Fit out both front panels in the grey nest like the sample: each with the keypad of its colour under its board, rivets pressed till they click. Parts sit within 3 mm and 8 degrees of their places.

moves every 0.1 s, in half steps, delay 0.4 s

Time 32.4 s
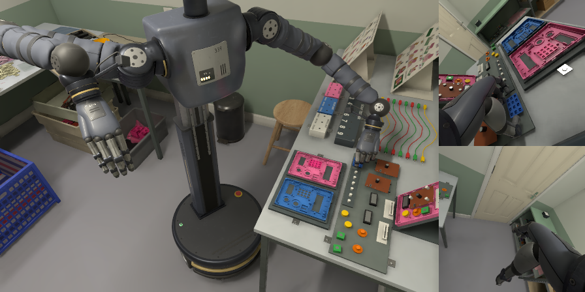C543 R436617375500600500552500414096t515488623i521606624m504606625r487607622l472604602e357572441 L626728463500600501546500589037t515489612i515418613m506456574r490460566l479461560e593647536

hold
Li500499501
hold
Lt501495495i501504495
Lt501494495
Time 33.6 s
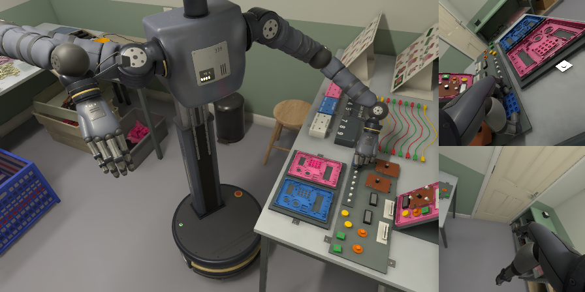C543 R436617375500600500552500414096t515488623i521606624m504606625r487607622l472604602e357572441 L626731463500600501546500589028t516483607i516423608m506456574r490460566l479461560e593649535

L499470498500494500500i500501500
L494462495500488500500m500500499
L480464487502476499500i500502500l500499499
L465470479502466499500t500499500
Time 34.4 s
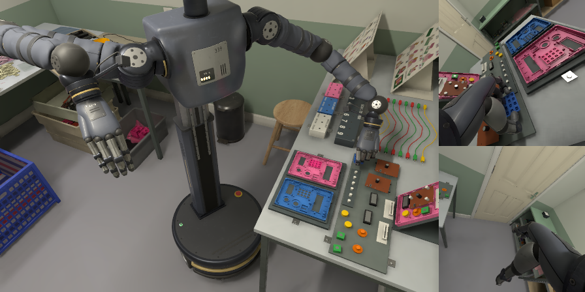C543 R436617375500600500552500414096t515488623i521606624m504606625r487607622l472604602e357572441 L623723461500600502534498594027t516481606i516424608m506456571r490460563l478460557e594641542

L447498468501462502500
L447498468502462501500
L449500467502460501500
L451500469502460499500
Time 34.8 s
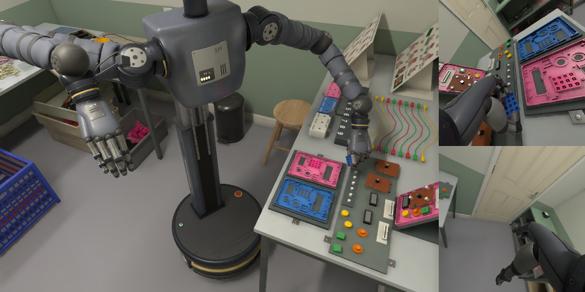C543 R436617375500600500552500414096t515488623i521606624m504606625r487607622l472604602e357572441 L613721455499600503509497600027t516481606i516424608m506456571r490460563l478460556e594638545

L451500469502460499500
L451500469502460499500
L451500469502460499500
L451500469502462499500
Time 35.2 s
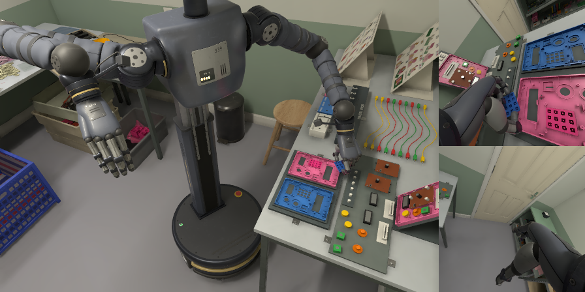C543 R436617375500600500552500414096t515488623i521606624m504606625r487607622l472604602e357572441 L600721447497600503478496597027t516481607i516424608m506456571r490460563l478460556e586650545

L451500469502462499500
L449500469502462499500
L449500467502462499500
L449500467502462499500
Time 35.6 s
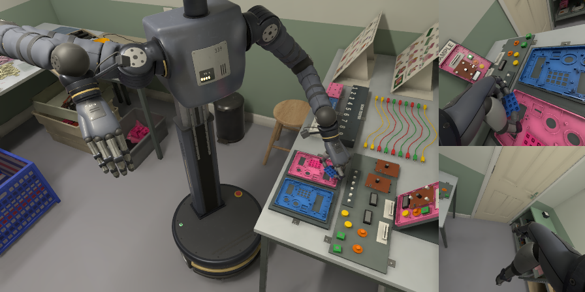C543 R436617375500600500552500414096t515488623i521606624m504606625r487607622l472604602e357572441 L589721441496600504450495586027t516481607i516424608m506456571r490460563l478460556e572666539

L449500467502462501500
L449504469502464501500
L452514471502470499500
L457522473502478499500
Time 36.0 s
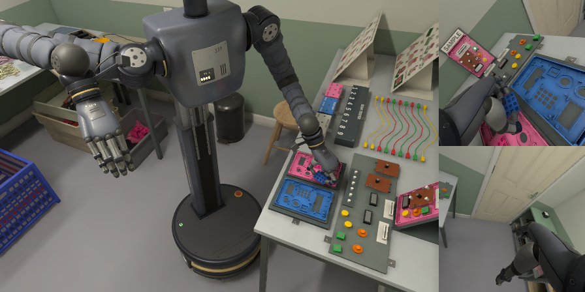C543 R436617375500600500552500414096t515488623i521606624m504606625r487607622l472604602e357572441 L578721434495600503427494568027t516482607i516424608m506456571r490460563l478460556e556678528

L473522485
L493518496
L501510502500500500500
L501504502
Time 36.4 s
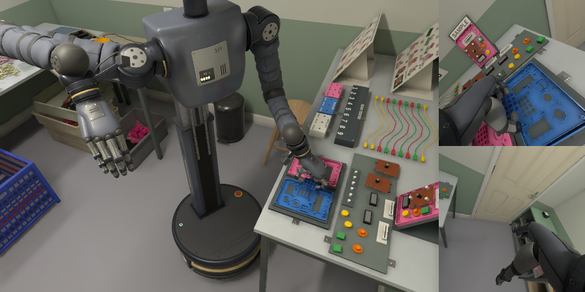C543 R436617375500600500552500414096t515488623i521606624m504606625r487607622l472604602e357572441 L568722428494600503413493549027t516482607i516424608m506456571r490460563l478460556e545682519

hold
hold
hold
hold
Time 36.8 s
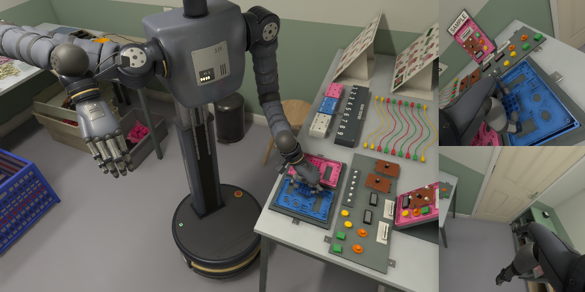C543 R436617375500600500552500414096t515488623i521606624m504606625r487607622l472604602e357572441 L565726426493600504411493545027t516482607i516424608m506456571r490460563l478460556e541683516

hold
hold
L500504500
L500508500
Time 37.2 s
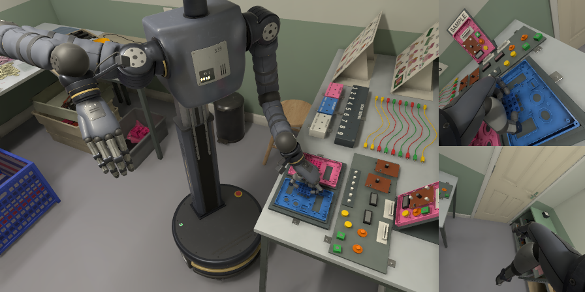C543 R436617375500600500552500414096t515488623i521606624m504606625r487607622l472604602e357572441 L565726426493600504411493545027t516482607i516424608m506456570r490460563l478460556e541683516

L500512500501500502500
L500514500499498502500
L500512500
L501508502500500500500
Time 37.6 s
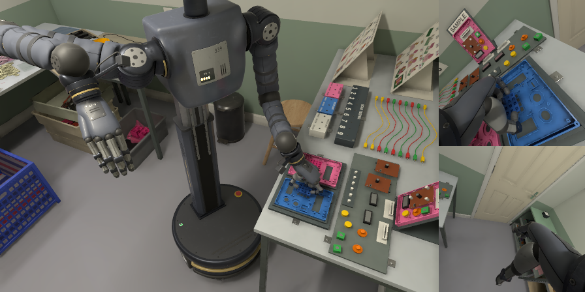C543 R436617375500600500552500414096t515488623i521606624m504606625r487607622l472604602e357572441 L565726426493600504411493545027t516482607i516424608m506456571r490460563l478460556e541683516

L502504499
L503504497
L503504497
L503504495
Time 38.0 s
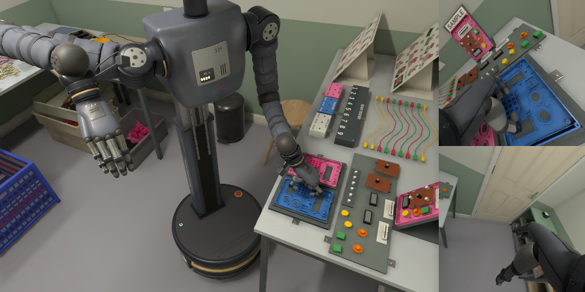C543 R436617375500600500552500414096t515488623i521606624m504606625r487607622l472604602e357572441 L565729426492600503411492544027t516482607i516424608m506456570r490460563l478460556e541683517

L501504496498500501500e514500498
L501504496496500499500e520498503
L499504498491500498500e510496514
L501504502487500498500
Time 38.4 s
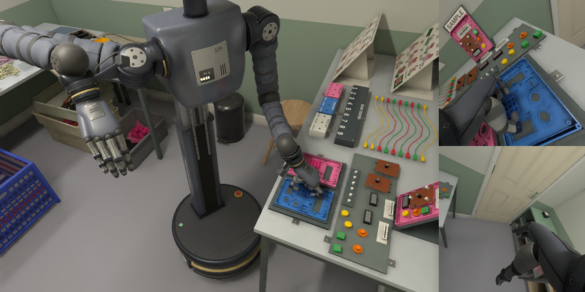C543 R436617375500600500552500414096t515488623i521606624m504606625r487607622l472604602e357572441 L565729425493600503411492545027t516482607i516424607m506456570r490460563l478460556e541683516

L499504504489500497500
L499502504493500498500
L499502504496500499500
hold
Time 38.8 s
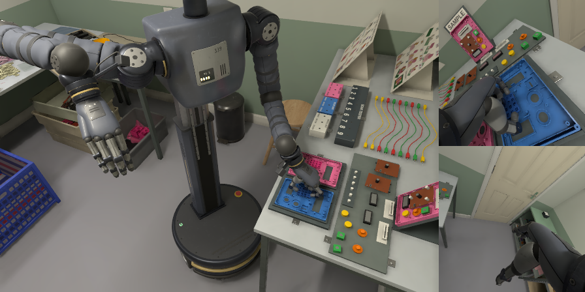C543 R436617375500600500552500414096t515488623i521606624m504606625r487607622l472604602e357572441 L565730425494600498411495545028t516483607i516424607m506456570r490460563l478460556e543683519

hold
hold
hold
Lt500499500i500501500
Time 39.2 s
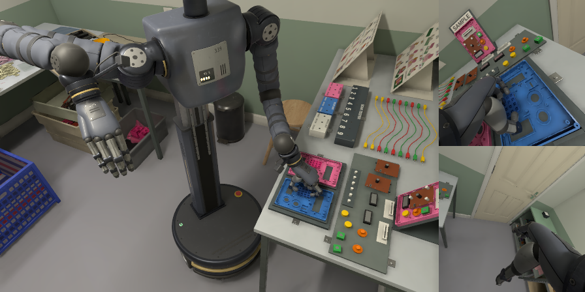C543 R436617375500600500552500414096t515488623i521606624m504606625r487607622l472604602e357572441 L565730425495600493411499545027t516482607i516424607m506456571r490460563l478460556e543683522

Lt500501500i500499500
Lt499502500i500498500
Lt499503501i499497502
Lt499504503i499496505
Lt499504504
Lt500504504
Lt499503503i500499501
L502496499i500499501
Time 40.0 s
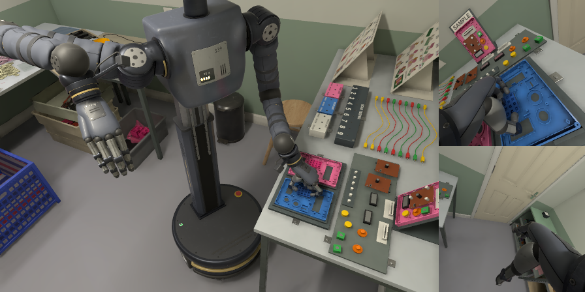C543 R436617375500600500552500414096t515488623i521606624m504606625r487607622l472604602e357572441 L565730426495600493411499545030t516484607i516422608m506456571r490460563l478460556e543683522

L500488500t499502501
L500470500
L500452500m500500501r500500501l500500501
L502448499t500499500m500500502r500500502
L500458500t500499499m500500503l500500502
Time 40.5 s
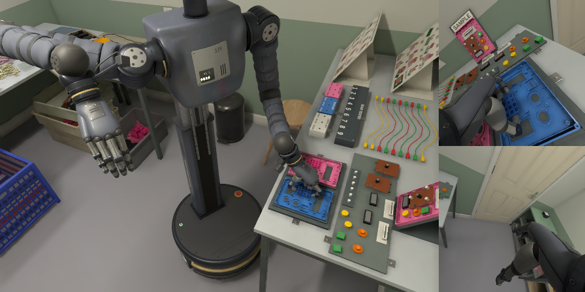C543 R436617375500600500552500414096t515488623i521606624m504606625r487607622l472604602e357572441 L565729425495600493411498545037t515489612i515418612m506456571r490460563l478460556e543683522

L500476500r500500502
hold
L500498500m500500501r500500501l501501501
hold
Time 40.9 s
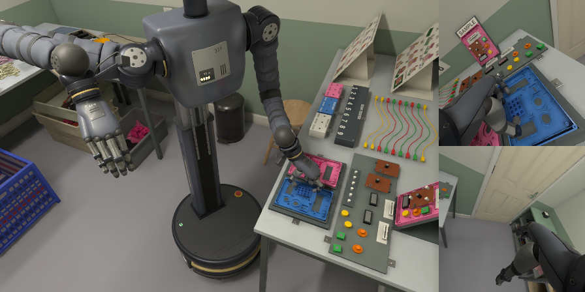C543 R436617375500600500552500414096t515488623i521606624m504606625r487607622l472604602e357572441 L565721425495600493411499545037t515489612i515418613m506456571r490460564l478460557e543683521

hold
hold
hold
L500490500t501495495i501505495
L501484502
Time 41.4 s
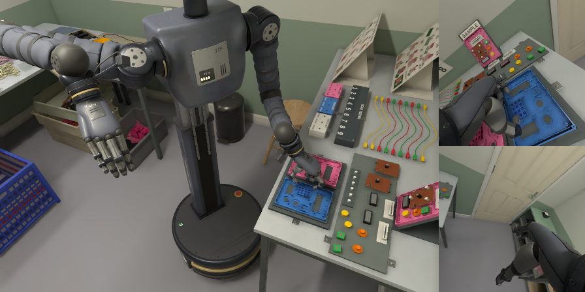C543 R436617375500600500552500414096t515488623i521606624m504606625r487607622l472604602e357572441 L565718425495600493411499545036t515488611i515418613m506456574r490460566l479461559e543683520

L503500503503500497500t501496496i501504496
L504526507508500493500t501496499i500503499e506500500
L503544510510500493500t501495500i501505500e504500501
L505550509510500493500i501505500
L502536506t501496500i501505500
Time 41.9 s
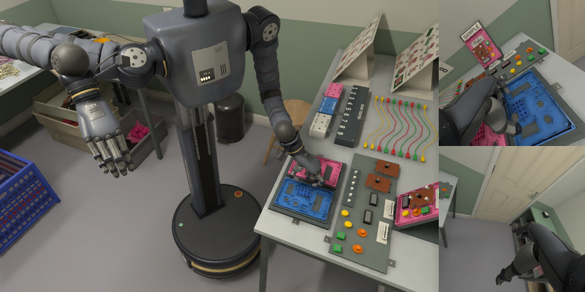C543 R436617375500600500552500414096t515488623i521606624m504606625r487607622l472604602e357572441 L565716426496600494411499545029t516483607i516423608m506456574r490460566l479461559e543683520

L501516502t500498500i500505500
L500506500i500505500
Lt500499500i500505500
L500500500t501497500i501505500
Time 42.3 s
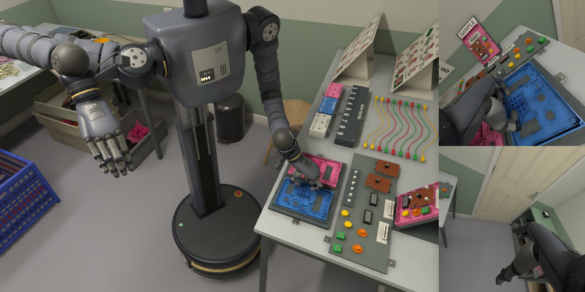C543 R436617375500600500552500414096t515488623i521606624m504606625r487607622l472604602e357572441 L566725428500600500411500545021t517478607i517429608m506456574r490460566l479461559e544683520

Lt501496500i501505500
Lt501495500i501505500
Li500505500
Lt500496500i500505500
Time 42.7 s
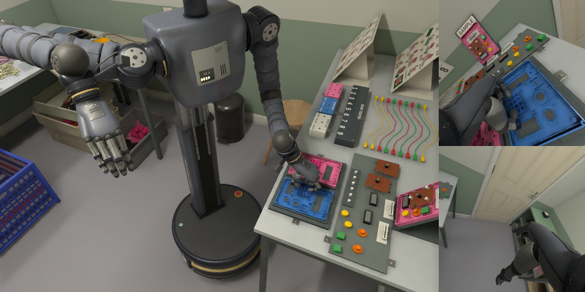C543 R436617375500600500552500414096t515488623i521606624m504606625r487607622l472604602e357572441 L566726428500600500411500545017t517477607i517434608m506456574r490460566l479461559e544683520

Lt500497500i501505500
Lt500496500i501505500
Lt500496500i501505500
Lt500496500i500505500
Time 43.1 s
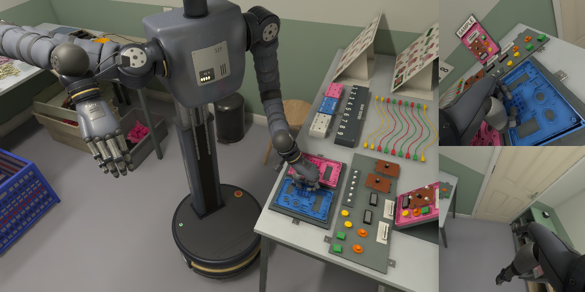C543 R436617375500600500552500414096t515488623i521606624m504606625r487607622l472604602e357572441 L566726428500600500411500545008t518471607i518440608m506456574r490460566l479461559e543683520

Lt500496499
L500502500t500496499
L500508500t500496500
L500512500t500496500
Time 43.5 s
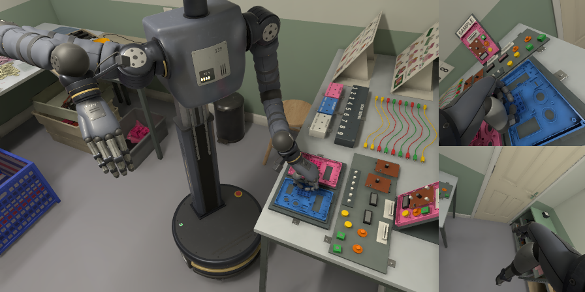C543 R436617375500600500552500414096t515488623i521606624m504606625r487607622l472604602e357572441 L566726428500600500411500545000t518467607i519446608m506456574r490460566l479461559e543683520

L501514502501498502500t500496500
L501510502t500495500
L500506500500500500500t500498498i501503498m500500499
L500504500m500500497r500500498l500500498
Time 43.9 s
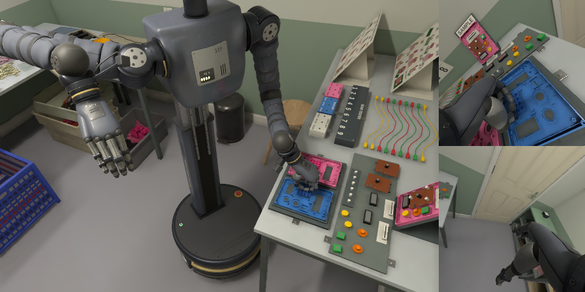C543 R436617375500600500552500414096t515488623i521606624m504606625r487607622l472604602e357572441 L566728428500600500411500545000t518462607i519448608m506456574r490460566l479461559e543683520

Lt500499498r500500497
L502502499m500500497r500500497l500500497
L501502498m500500497r500500497l500499498
Lr500499498l500499498
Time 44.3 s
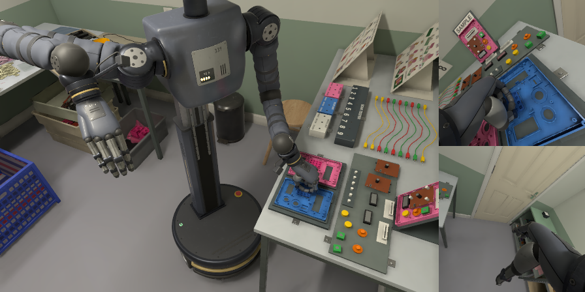C543 R436617375500600500552500414096t515488623i521606624m504606625r487607622l472604602e357572441 L566729428500600500410500545000t517460606i520449608m506456573r490460565l479461559e543683520

hold
L502502499m500500499r500499499
hold
L501502498
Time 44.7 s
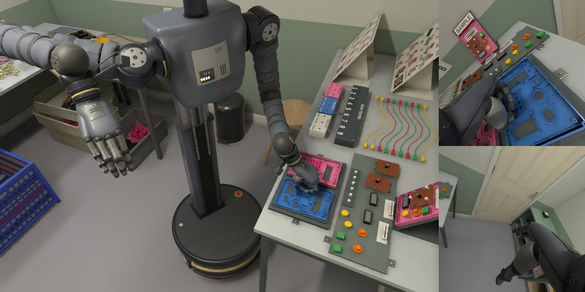C543 R436617375500600500552500414096t515488623i521606624m504606625r487607622l472604602e357572441 L566729427500600500410500545000t517461606i520449607m506456569r490459561l478460555e543683520

Li500501499
hold
L498502501t500499499
Li500501500
L499502502
hold
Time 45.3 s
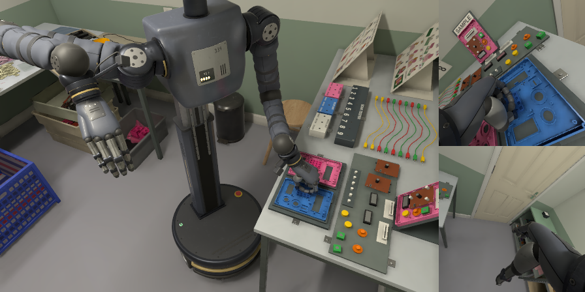C543 R436617375500600500552500414096t515488623i521606624m504606625r487607622l472604602e357572441 L566729427500600500411500545000t517461606i520449607m506456568r490459561l478460555e543683520

L501502504
hold
L502502501
L504502499
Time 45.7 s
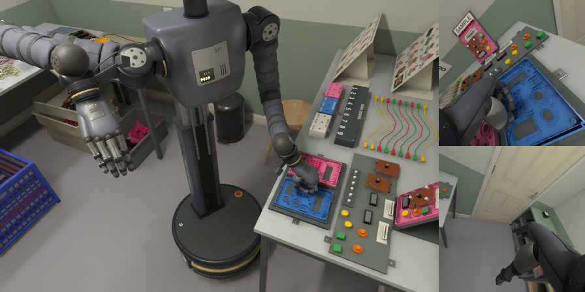C543 R436617375500600500552500414096t515488623i521606624m504606625r487607622l472604602e357572441 L566729427500600500410500545000t517461606i520449607m506456568r490459561l478460555e543683520

hold
L501502498
hold
L499502496
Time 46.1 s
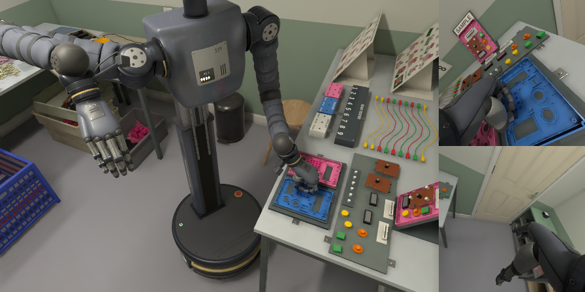C543 R436617375500600500552500414096t515488623i521606624m504606625r487607622l472604602e357572441 L566729428500600500411500545000t517461606i520450607m506456568r490459561l478460555e543683520

L498502499
L496502501
hold
L497502503
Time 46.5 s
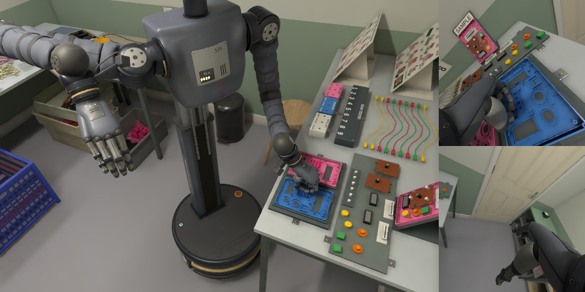C543 R436617375500600500552500414096t515488623i521606624m504606625r487607622l472604602e357572441 L566729427500600500410500545000t517461606i520450607m506456568r490459561l478460555e543683519

L499502504
L503502503
L505502503
L504502501
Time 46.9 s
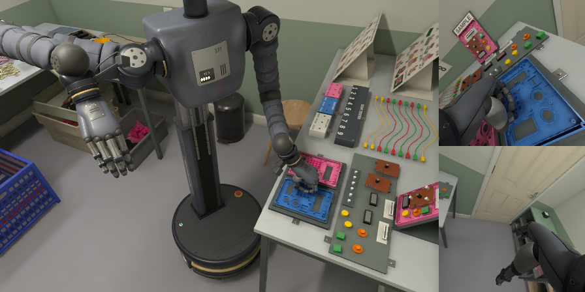C543 R436617375500600500552500414096t515488623i521606624m504606625r487607622l472604602e357572441 L566729427500600500410500545000t517461606i520449607m506456568r490459561l478460555e543683520

L506502498
L505502496
L501502496
hold
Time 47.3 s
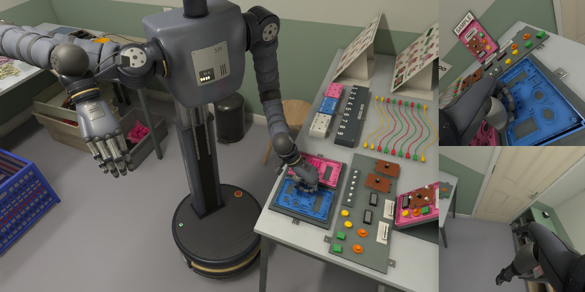C543 R436617375500600500552500414096t515488623i521606624m504606625r487607622l472604602e357572441 L566729428500600500411500545000t517461606i520450607m506456568r490459561l478460555e543683520

L499498498
hold
hold
L500498500
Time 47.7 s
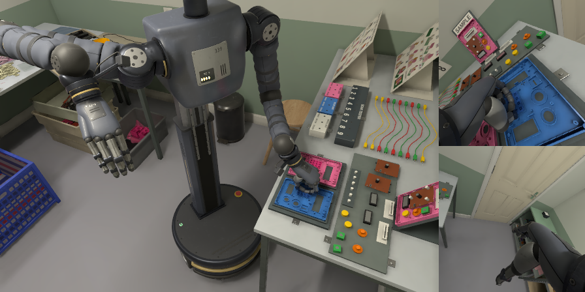C543 R436617375500600500552500414096t515488623i521606624m504606625r487607622l472604602e357572441 L566730427500600501411499545000t517461606i520449607m506456568r490459561l478460555e543683519

L500488500
L500478500
L500470500
L500468500
L500480500
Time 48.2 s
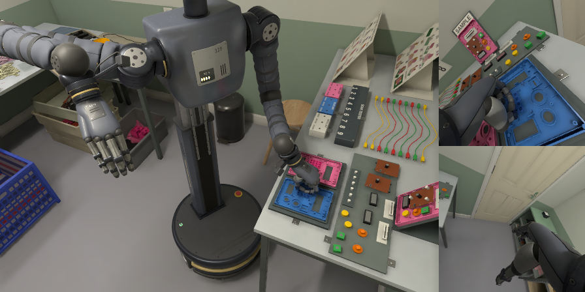C543 R436617375500600500552500414096t515488623i521606624m504606625r487607622l472604602e357572441 L566728427500600501410499545000t517461606i520449607m506456568r490459561l478460555e543683519

Le508498498
hold
hold
Lt500498499
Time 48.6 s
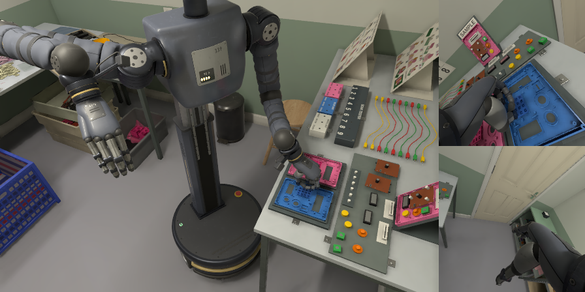C543 R436617375500600500552500414096t515488623i521606624m504606625r487607622l472604602e357572441 L566723427500600500410500545000t517461606i520449607m506456568r490459561l478460555e543683519

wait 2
L500492500
L500482500
L500476500i500502499
L500478500
L500486500
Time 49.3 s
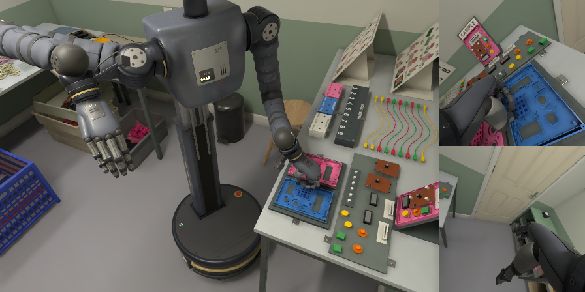C543 R436617375500600500552500414096t515488623i521606624m504606625r487607622l472604602e357572441 L566722427500600501410499545000t517461606i520449607m506456568r490459561l478460555e544683519

hold
hold
hold
hold
